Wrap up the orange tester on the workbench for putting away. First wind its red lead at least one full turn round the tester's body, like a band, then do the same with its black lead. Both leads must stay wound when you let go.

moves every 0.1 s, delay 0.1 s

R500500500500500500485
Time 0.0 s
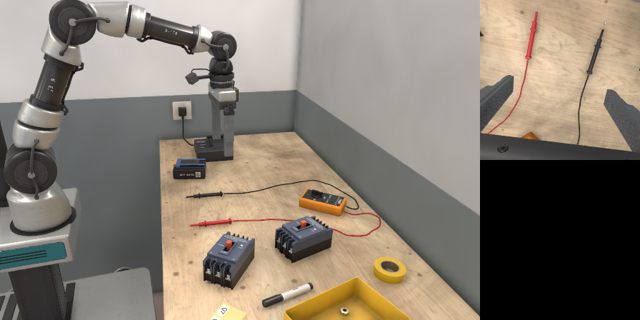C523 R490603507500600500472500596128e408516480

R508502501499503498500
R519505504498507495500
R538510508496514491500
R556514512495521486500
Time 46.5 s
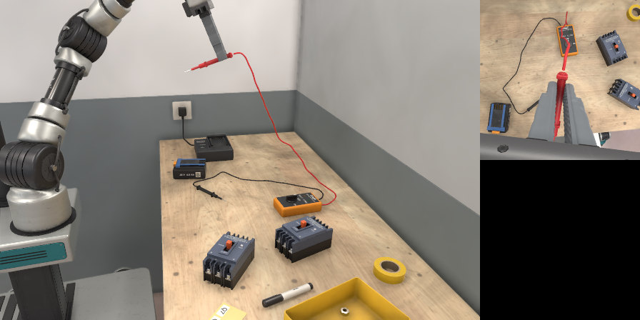C523 R491542514537593499498500400011e396530520

hold
hold
hold
hold
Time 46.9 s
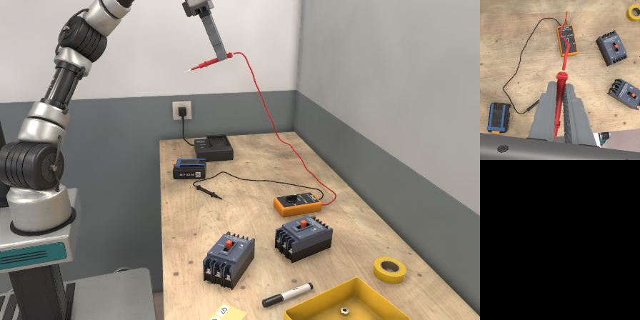C523 R491542514537593499498500400011e396530520

hold
hold
hold
hold
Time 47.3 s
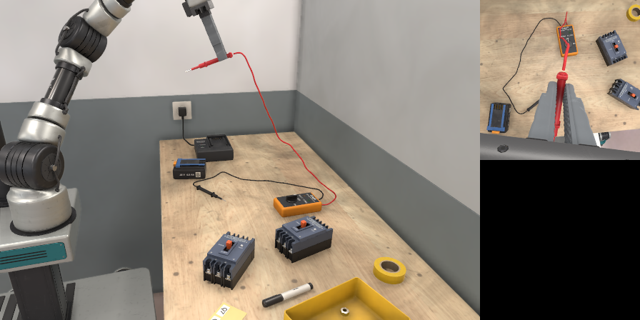C523 R491542514537593499498500400011e396530520

hold
hold
hold
hold
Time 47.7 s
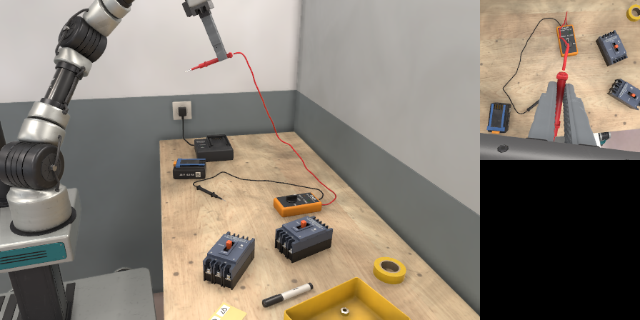C523 R491542514537593499498500400011e396530520

hold
R501501489500498500500
R503503476500497500500
R505505455500495500500
R506507438500493500500e504489485
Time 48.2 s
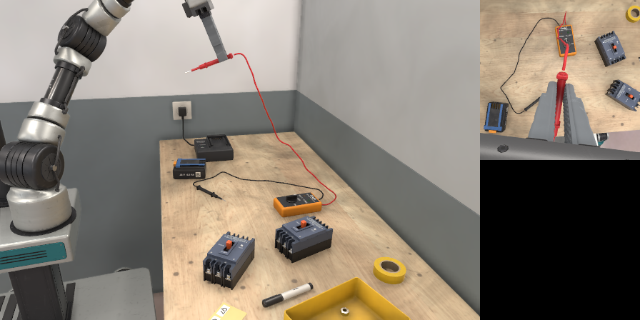C523 R492542511537593500499500400011e396530520

R507509424500492500500
R508511414500491500500
R509512409500491500500
R509512407500490500500
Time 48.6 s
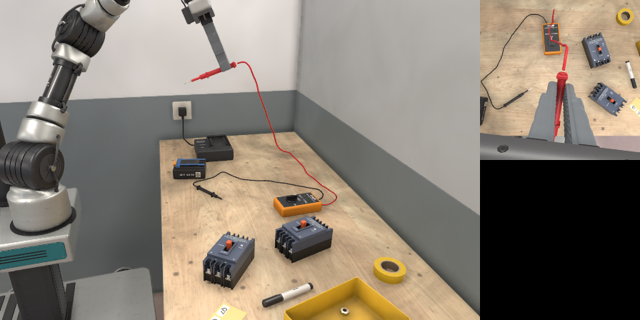C523 R494545488537593503508500400011e397526514

R509511407500490500500
R508511407499490500500
R509511407499490500500
R508511409499491499500
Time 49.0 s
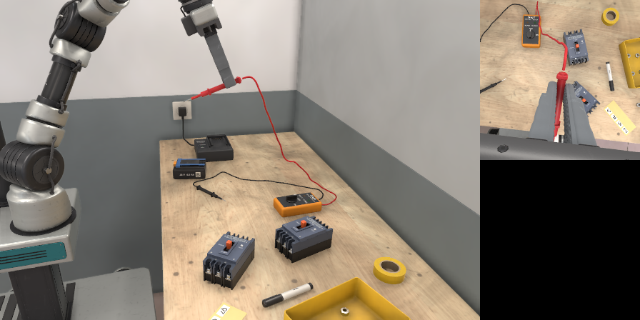C523 R497549460536593508519501402011e403520500

R507511419500492499500
R506510438500494499500
R502507484500499499500e506501494
R498503531499504499500e486501526
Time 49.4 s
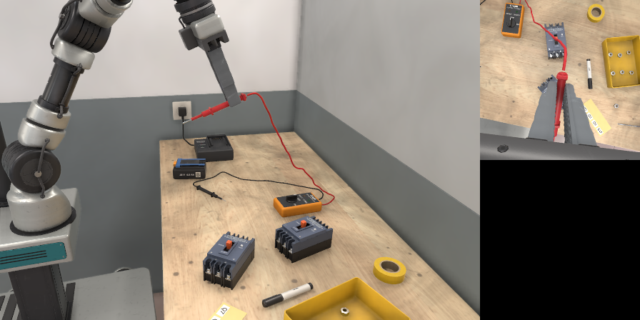C523 R499552436535593511527501404011e412519484

R495499569499508500500
R492497587499510500500
R492496591500511500500
R491497593500511500500
